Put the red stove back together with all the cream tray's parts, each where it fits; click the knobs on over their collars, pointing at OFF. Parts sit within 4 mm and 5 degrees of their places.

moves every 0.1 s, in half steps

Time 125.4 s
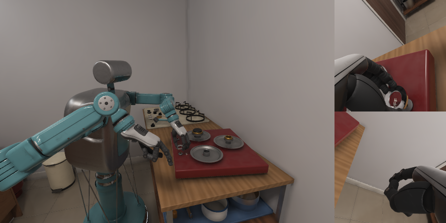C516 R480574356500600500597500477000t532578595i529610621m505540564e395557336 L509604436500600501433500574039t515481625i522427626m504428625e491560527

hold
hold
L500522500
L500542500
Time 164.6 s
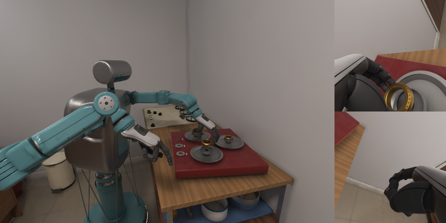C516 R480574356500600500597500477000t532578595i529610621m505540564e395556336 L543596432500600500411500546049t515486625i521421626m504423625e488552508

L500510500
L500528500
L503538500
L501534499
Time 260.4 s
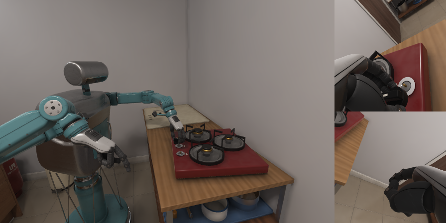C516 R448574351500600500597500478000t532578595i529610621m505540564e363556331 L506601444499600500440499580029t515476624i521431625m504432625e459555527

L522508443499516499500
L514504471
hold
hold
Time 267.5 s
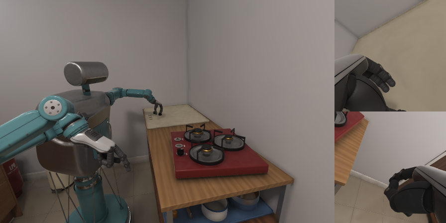C516 R448574351500600500598500478000t532578595i529610621m505540564e363556331 L469609609501600499438500421046t516484625i521423625m504423625e381555601

L476512608503466500500
L477512606501466499500
L477514606500466500500
L477512606500466500500
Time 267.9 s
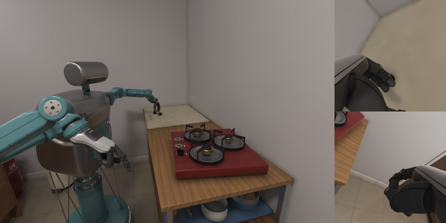C516 R448574351500600500598500478000t532578595i529610621m505540564e363557331 L464612632501600499460499408046t516484625i521423625m504423625e380555601

L477512606503466500500
L477514606503466500500
L477516606500466500500
L477516606500466500500
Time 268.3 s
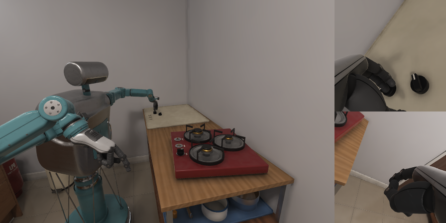C516 R448574351500600500598500478000t532578595i529610621m505540564e363557331 L458615655501600499485499401046t516484625i521423625m504423625e386555601

L480514601503468500500
L484512581503474500500
L490508558503482500500
L495504531503490500500
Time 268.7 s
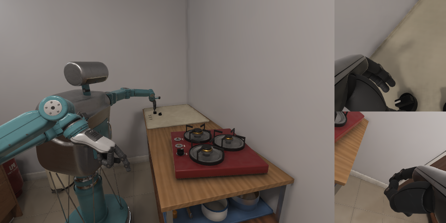C516 R448574351500600500597500478000t532578595i529610621m505540564e363557331 L455617671500600500502500400046t516484625i521423625m504423625e398557600

hold
hold
hold
L499518499500500500500
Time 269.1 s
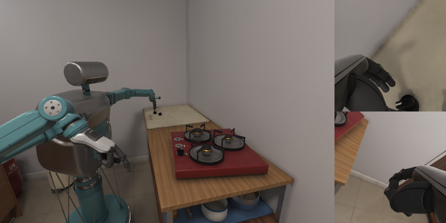C516 R448574351500600500597500478000t532578595i529610621m505540564e363556331 L455617671500600500502500400046t516484625i521423625m504423625e400557599

L497534497
L499536499
L500530500
L500526500
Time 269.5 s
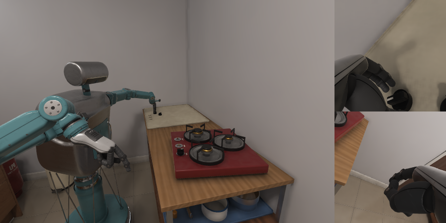C516 R448574351500600500598500478000t532578595i529610621m505540564e363556331 L454624671500600500503500400046t516484625i521423625m504423625e401559599

L500524500
L500514500
L500506500
hold
hold
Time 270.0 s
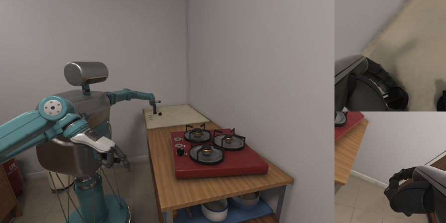C516 R448574351500600500598500478000t532578595i529610621m505540564e363556331 L454627671500600500503500400046t516484625i521423625m504423625e402560599

Lt500497500i500503500m500502500
Lt500495500i500505500m500505500
Lt500495500i500505500
Lt500495500i500505500m500505500
Lt499495500i500505500m500505500
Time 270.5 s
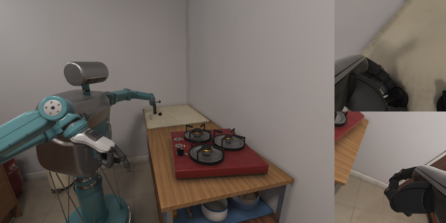C516 R448574351500600500598500478000t532578595i529610621m505540564e363556331 L454627671500600500503500400036t516479625i521428625m504428625e402560599

Lt499499500i500505500m500505500
Lt500501500i500499500m500505500
Lt501493499i500504499m500501500
Lt502479495i500511497m500503498
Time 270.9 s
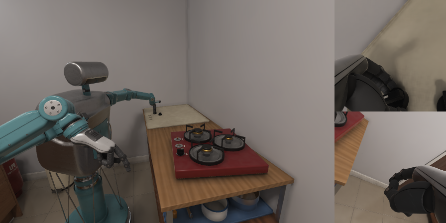C516 R448574351500600500598500478000t532578595i529610621m505540564e363556331 L454627671500600500503500400033t515479625i521430625m504432625e402560599

Lt502473493i499516496m500505498
L500496497t502476493m500507498
L502472493500502500500i499517496m500507498
L505448482500506500500i499517495
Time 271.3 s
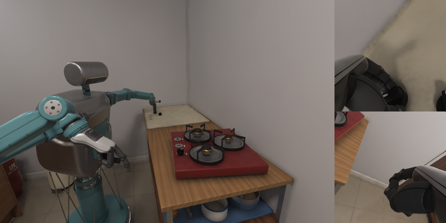C516 R448574351500600500598500478000t532578595i529610621m505540564e363557331 L455625670500600500502500400030t515475624i521429626m504432625e401559599

L511438452500518500500
L517442423499528501500t502476493i499518495m501508498
L521452406500536500500t503473491i500520494m501509497
L524464401500538500500t503470489i499522493m501510496
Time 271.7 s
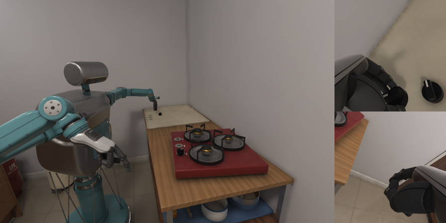C516 R448574351500600500597500478000t532578595i529610621m505540564e363556331 L458613656500600501483501401029t515476624i521430625m504432625e387554601

L524472398499538501500t503468488i499523492
L526476397497538500500
L526480397497538500500e476502500
L526482397499540501500e484508501
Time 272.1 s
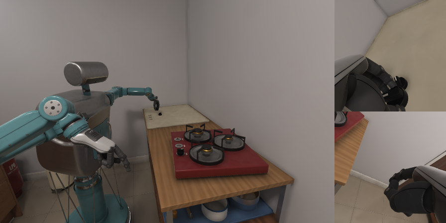C516 R448574351500600500597500478000t532578595i529610621m505540564e363557331 L464607635501600501457501410029t514475624i522430625m504432625e380553601

L526484397499540501500e492504500
L526486397497538500500
L526490397497538503500
L526490397499540501500
